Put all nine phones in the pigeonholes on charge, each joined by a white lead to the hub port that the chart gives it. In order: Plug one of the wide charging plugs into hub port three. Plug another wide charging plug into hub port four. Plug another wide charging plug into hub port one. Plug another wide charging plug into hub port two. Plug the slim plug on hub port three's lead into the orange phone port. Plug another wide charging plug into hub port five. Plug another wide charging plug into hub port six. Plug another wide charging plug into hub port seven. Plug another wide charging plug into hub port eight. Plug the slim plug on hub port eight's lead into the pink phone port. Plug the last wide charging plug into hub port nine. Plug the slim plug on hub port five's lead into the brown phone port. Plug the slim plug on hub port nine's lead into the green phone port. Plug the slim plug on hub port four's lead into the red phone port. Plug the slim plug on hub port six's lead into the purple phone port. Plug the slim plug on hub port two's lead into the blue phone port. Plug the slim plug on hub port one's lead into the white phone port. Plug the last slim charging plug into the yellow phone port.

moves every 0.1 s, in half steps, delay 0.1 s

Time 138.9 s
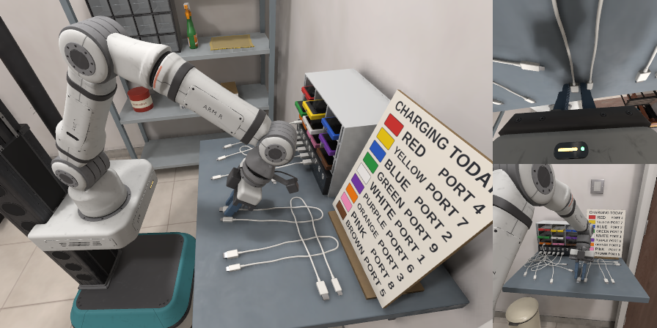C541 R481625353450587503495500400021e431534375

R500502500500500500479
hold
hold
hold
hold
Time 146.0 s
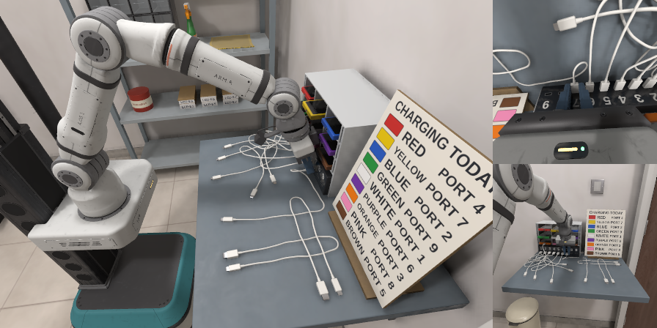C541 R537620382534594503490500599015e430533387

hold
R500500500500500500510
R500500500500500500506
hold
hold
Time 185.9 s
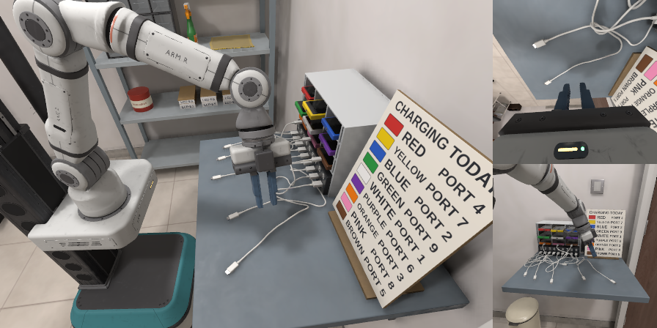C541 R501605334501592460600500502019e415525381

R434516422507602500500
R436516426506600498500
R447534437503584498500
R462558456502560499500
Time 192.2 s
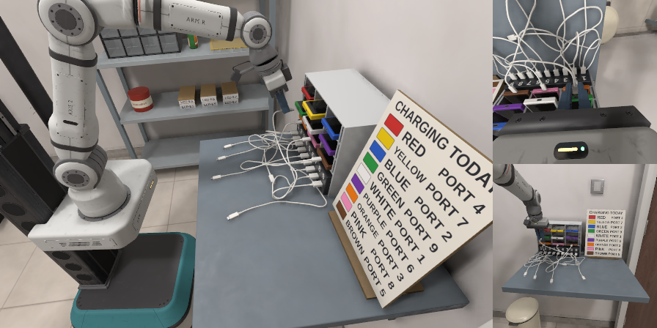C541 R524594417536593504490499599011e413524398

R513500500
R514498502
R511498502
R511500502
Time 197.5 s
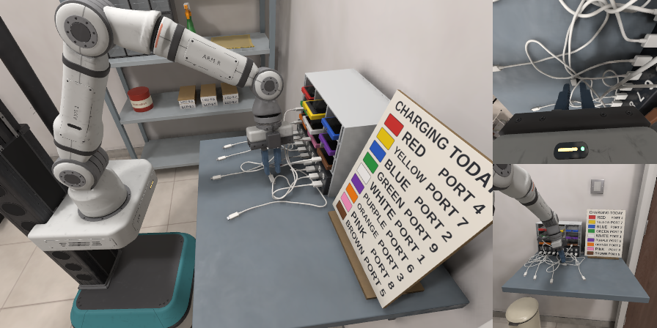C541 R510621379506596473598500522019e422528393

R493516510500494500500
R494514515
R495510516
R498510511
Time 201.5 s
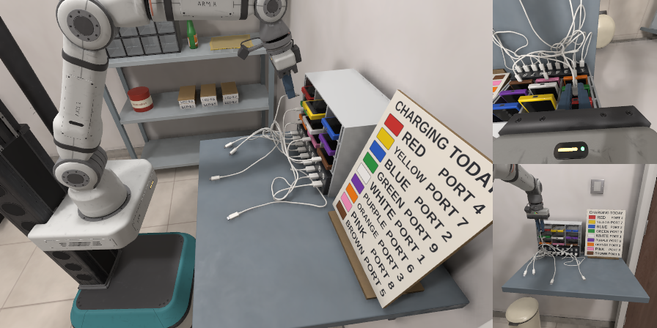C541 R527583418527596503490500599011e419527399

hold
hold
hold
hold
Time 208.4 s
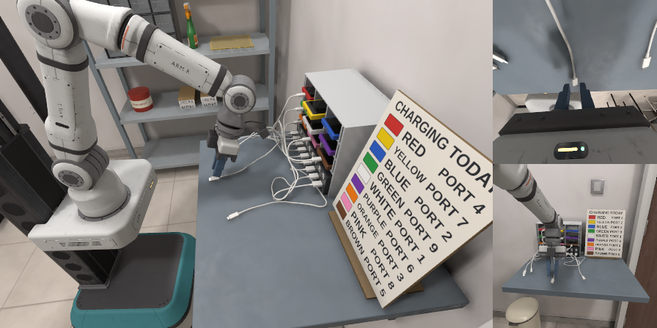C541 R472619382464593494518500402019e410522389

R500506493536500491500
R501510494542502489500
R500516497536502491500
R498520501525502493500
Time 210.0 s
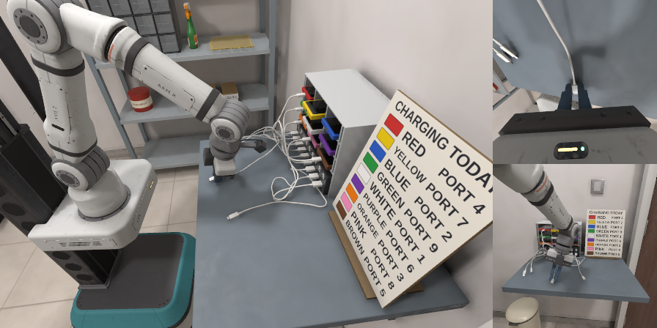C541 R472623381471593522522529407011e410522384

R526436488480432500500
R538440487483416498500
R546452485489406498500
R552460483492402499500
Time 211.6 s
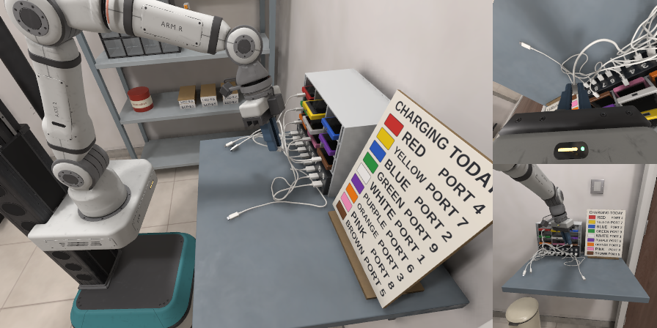C541 R516594373530594485534504594011e408521388

R576500500505424494500
R562506503503452498500
R544508505502478499500
R522506503
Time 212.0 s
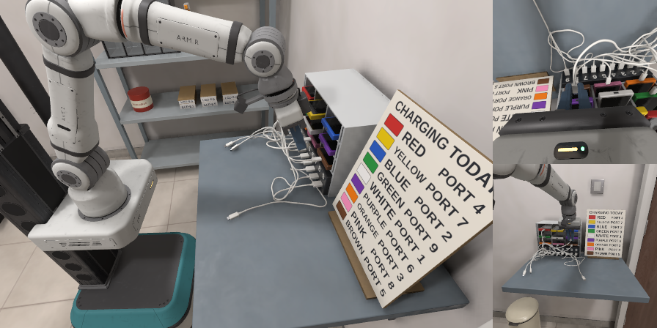C541 R529594374535593503491500600011e419526385

hold
hold
hold
hold
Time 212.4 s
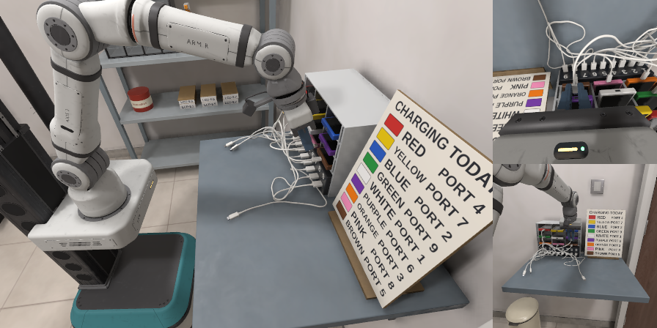C541 R531594374536593504489500599011e420527385

hold
hold
R504500502
R508500501
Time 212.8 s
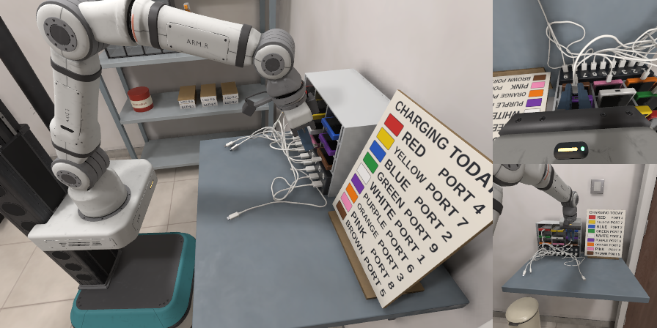C541 R531594374536593504490500599011e420527385

R512500503
R511500502
R511500502
R511500502
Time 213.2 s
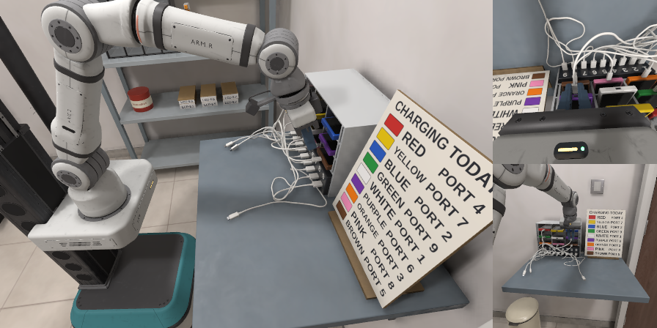C541 R534594374536593504490500599011e422528385

R512500503
R512500503
R513498500
R513498500
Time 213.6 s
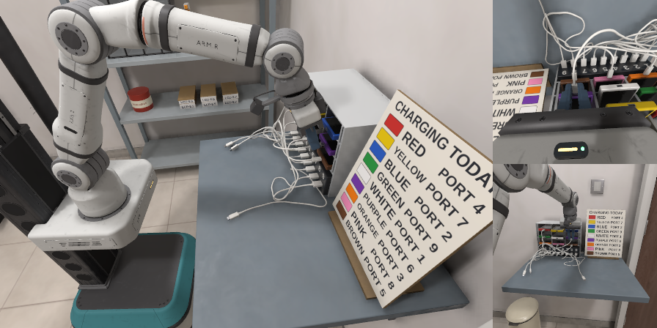C541 R536595375535594504490500599011e424529385

R516500501
R518500504
R520498503
hold
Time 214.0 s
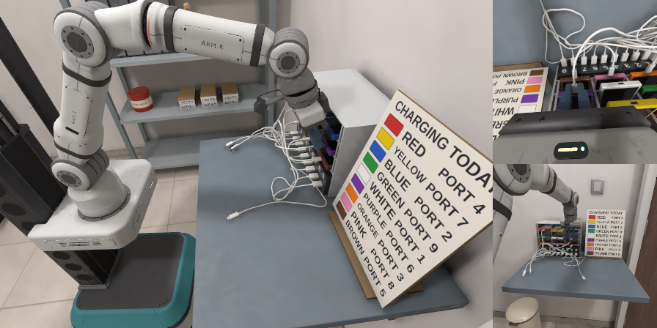C541 R537594375534594504490500599011e427530384

R517500502
R503502500500500497500
hold
hold
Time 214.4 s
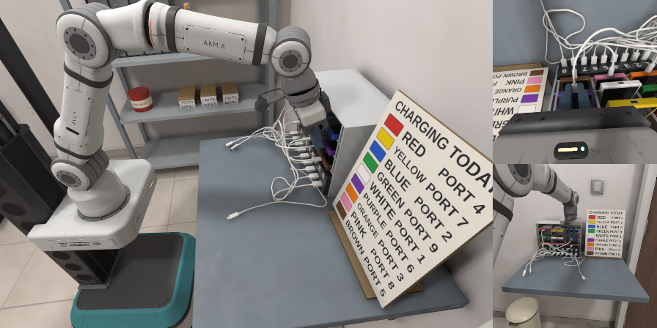C541 R537594375533594504490500599011e426530384

R504502502500500497500
hold
hold
R500500500500500500500
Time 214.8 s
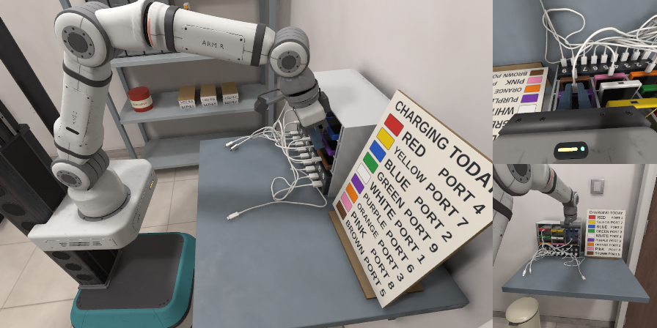C541 R537594375534594504490500599011e426530384

hold
hold
hold
R500500500500500500510
R500500500500500500508
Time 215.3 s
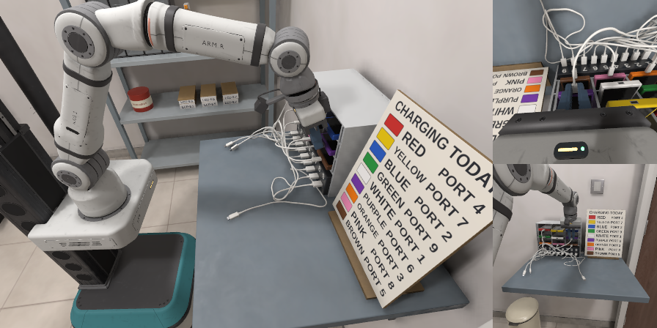C541 R537594375534594504490500599011e426530384

hold
R500500500
R498496501
R490486500500500497500
R478476501500504497500
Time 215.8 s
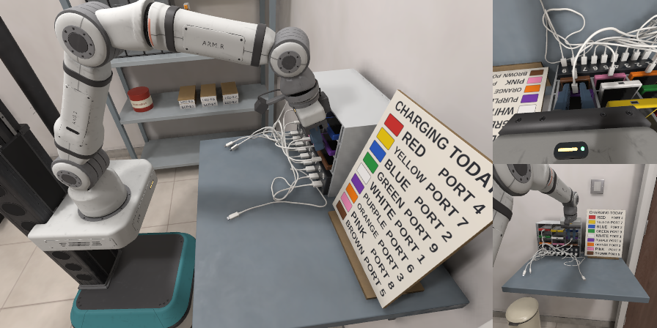C541 R537594375534594504490500599019e425529385

R456468508500522500500
R443474521501546504500
R440492533502572509500
R443514541503588510500
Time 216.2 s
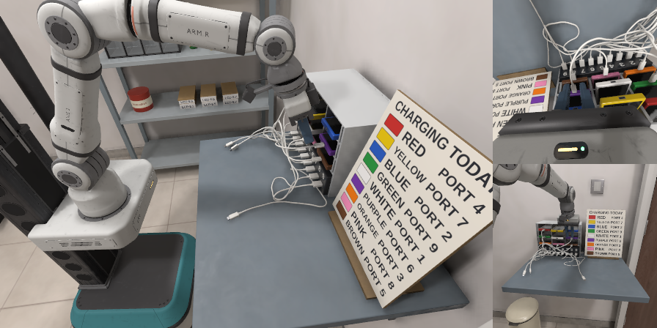C541 R526589378532594494519500598019e416525388

R447526545506596511500
R445524547507598510500
R442524546509598508500
R443526548510598507500
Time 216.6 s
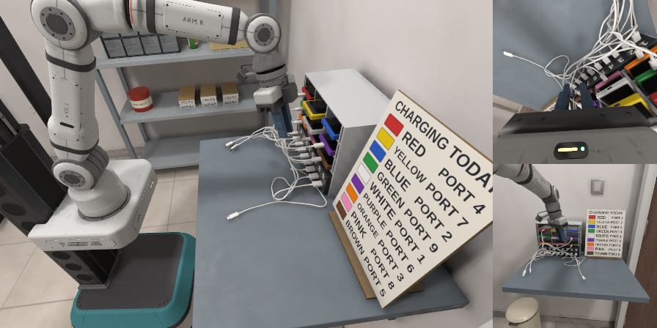C541 R515594387517597481576500565019e414524393

R440524550512598506500
R440524550512600503500
R440524553514598502500
R440524553513598500500
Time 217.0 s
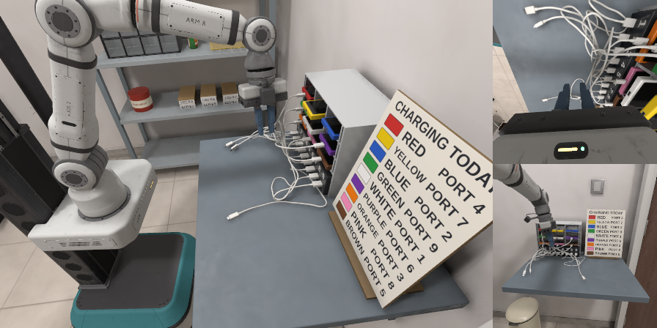C541 R504599396502598481600499509019e412523396

R440524556513598498500
R441524558512598496500
R441524558511598494500
R447530553510592493500
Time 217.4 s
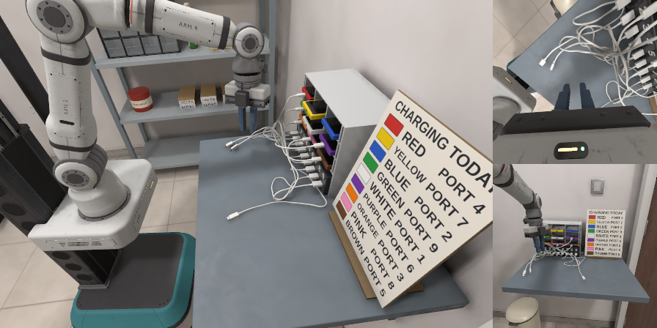C541 R492604408495599491583499444019e406521397

R459552541508570494500
R475566527505546496500
R490560513
R496540505500506500500
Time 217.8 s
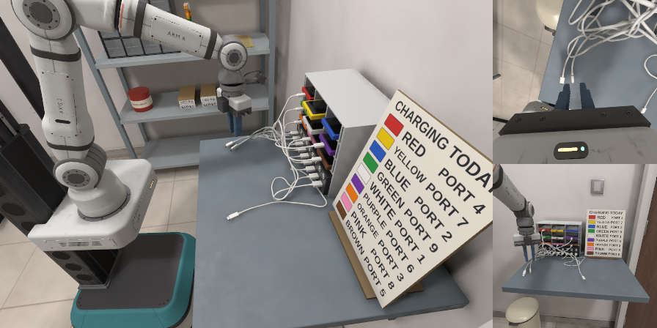C541 R485614415496600497551500414019e404520398

R500518500
hold
hold
hold
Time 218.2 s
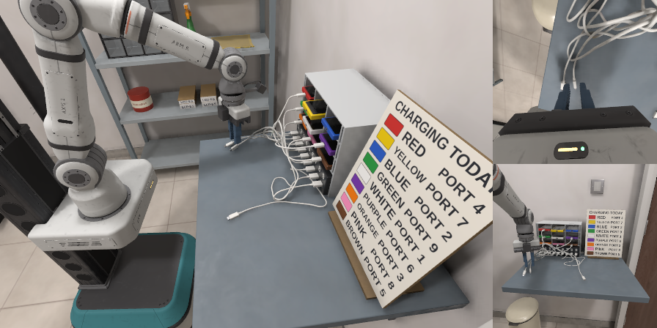C541 R485618415495600497550500414019e405521398

R500500500
R500500500500500500496
R497504500498500504500
R497510500494500512500
R499520498489498521500
R499528498485498529500
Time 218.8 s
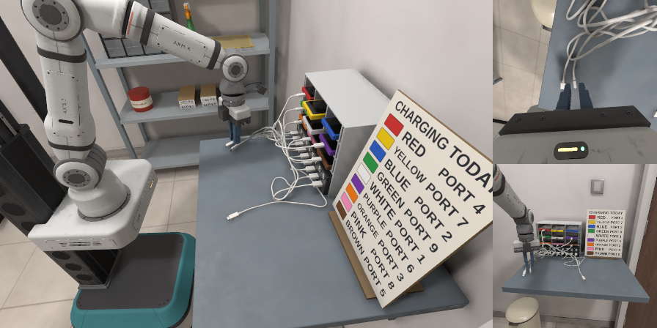C541 R484619415490599494550500414015e410522400

R499528498485498526500
R497526500489500516500
R497520500495500506500
R497514500
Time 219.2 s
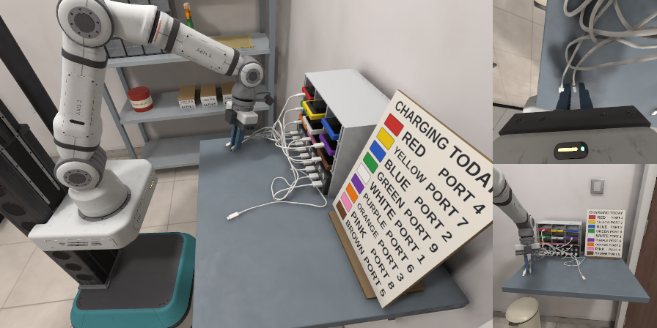C541 R484625415476596485551500414015e419527403

R500508500
hold
R500502500500500500485
hold
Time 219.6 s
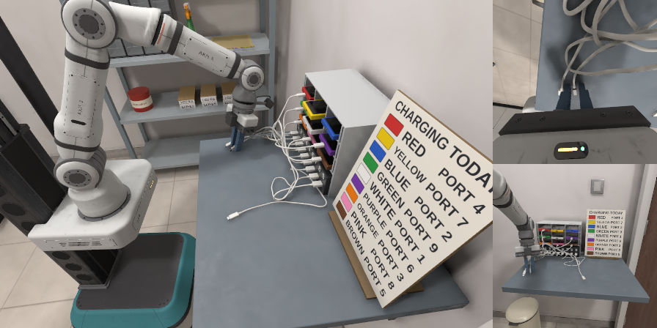C541 R484626415475596485551500414014e419527403

hold
hold
hold
hold
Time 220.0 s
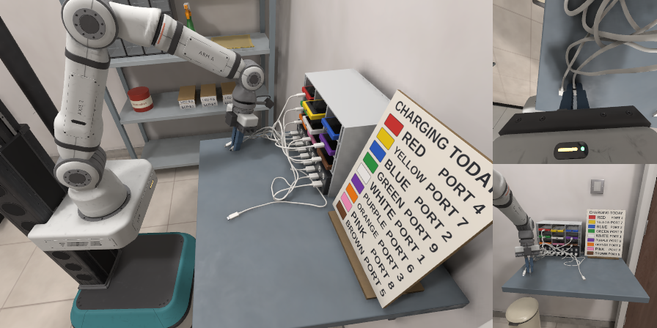C541 R484626415475596485551500414006e419527403

hold
hold
R501488492500488500500
R504472482502474499500
R511458472504448495500
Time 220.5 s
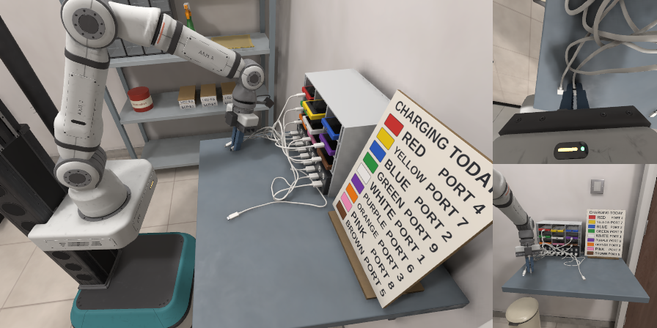C541 R484624413477596484558500419006e418526402

R518456461505424494500
R525464456505406494500
R529474455508398494500
R530480457509396496500
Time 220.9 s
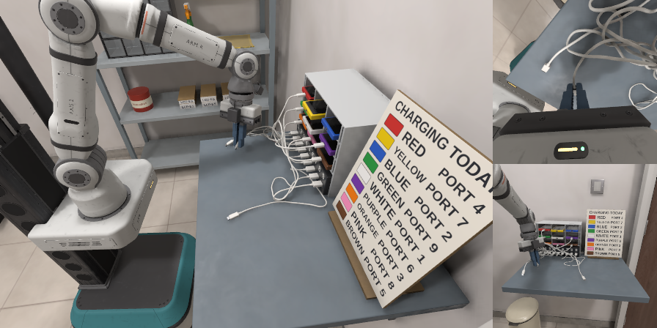C541 R489616405493598479594500467006e410523399

R529480458509396498500
R530480460508396501500
R531478461508394501500
R534474462510396497500
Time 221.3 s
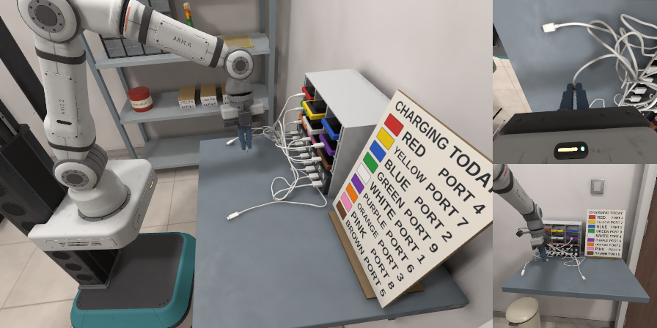C541 R496612396507599488588499547006e406521395

R534468462513400488500
R534460462522412476500
R534454462532426466500
R537448462542436463500
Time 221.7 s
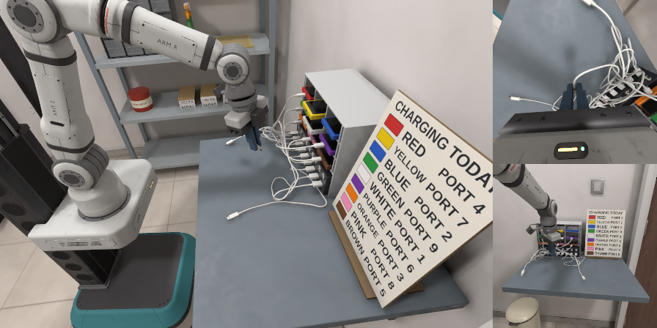C541 R502605390523597511551479583006e401519389

R538446461549440463500
R541446461557444466500
R545444463570450470500
R551444464582462476500
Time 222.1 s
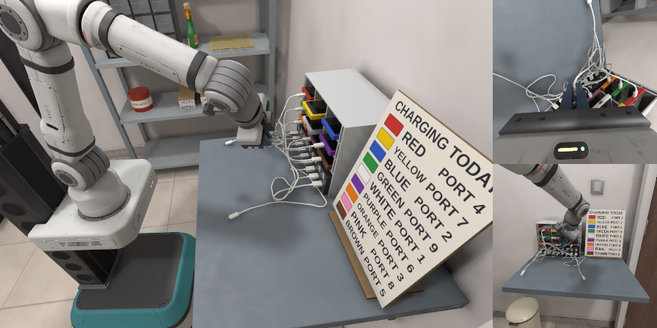C541 R510594382531576557510438577006e409523379

R554448469593480480500
R558456474599498488500
R563462480596508495500
R564474484580510500500
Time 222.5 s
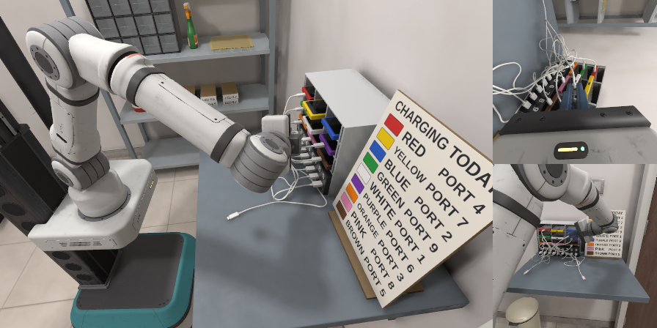C541 R523584376533522592498403524006e428536363

R555490493548506501500
R540500503521502501500
R519502505
R505502504
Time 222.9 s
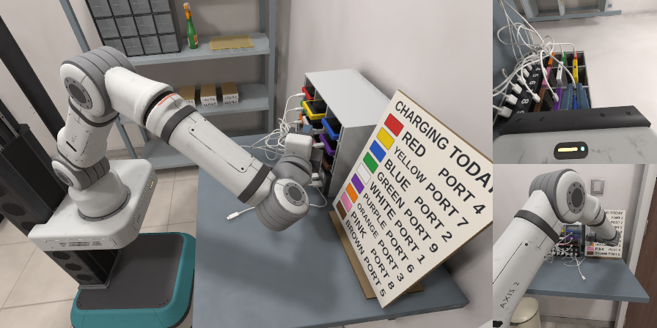C541 R531583375535501594499400502006e436543359

hold
hold
R501500502
R506498501
R510498503
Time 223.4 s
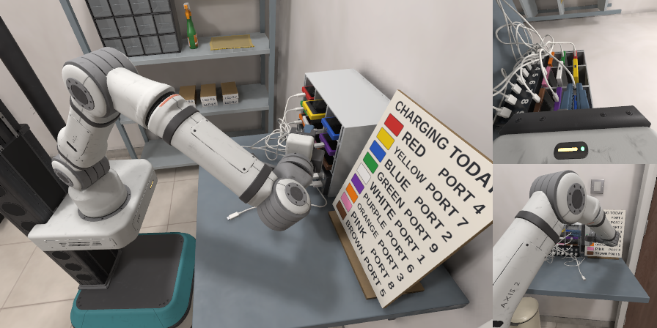C541 R531583376535502594499400502006e436543359

R511498502
R511500502
R513500500
R513500500
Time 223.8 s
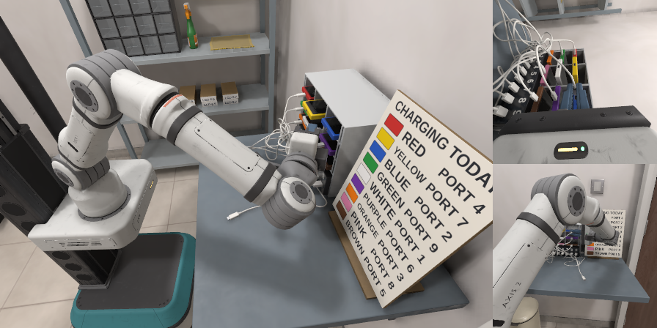C541 R534583376535502594500400502006e438545359

R511498502
R511498502
R511498502
R513500500
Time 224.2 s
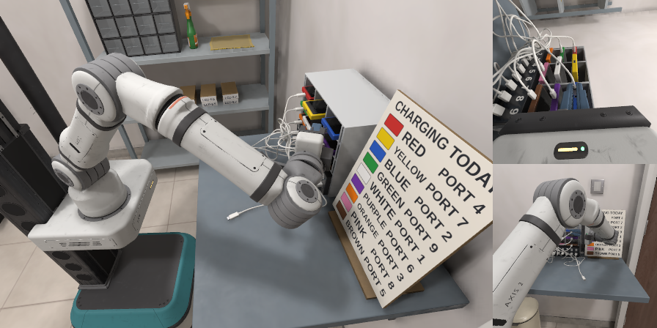C541 R537583376535502594499400502006e439546359

R513500500501500502500
R516500501
R518500504
R517500502
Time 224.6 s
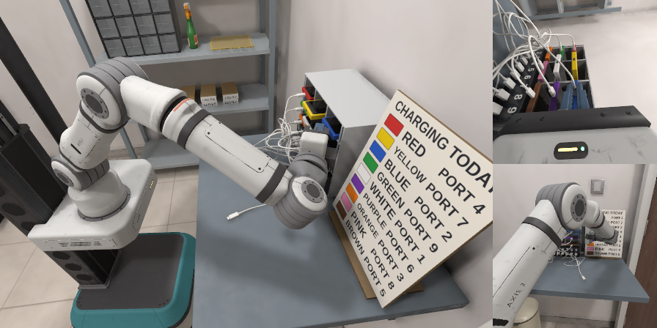C541 R538583376534502594500400502006e441548359

R515500504
hold
R504502502500502500500
hold
